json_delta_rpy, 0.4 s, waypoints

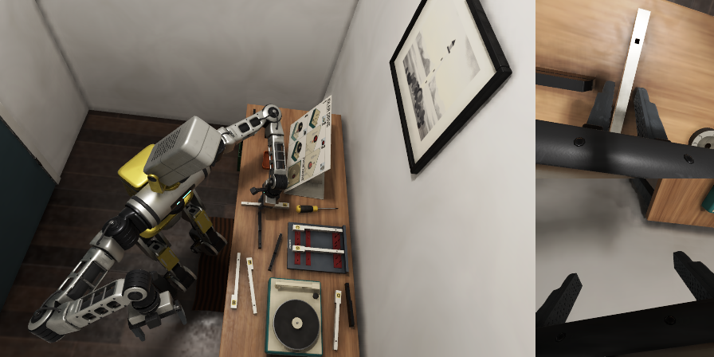R 357 -343 315, 40 -15 -91, 53 84 9, 110. L 271 290 25, -21 -15 -97, -58 81 0, 25. Base. Camera 581 -343 1404, -23 47 -85, 80 59 11

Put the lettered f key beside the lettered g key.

{"left": {"position": {"x": 0.1, "y": 0.3, "z": -2.3}, "rotation": {"roll": 0.0, "pitch": -0.1, "yaw": 0.0}, "grip": 0.00}}
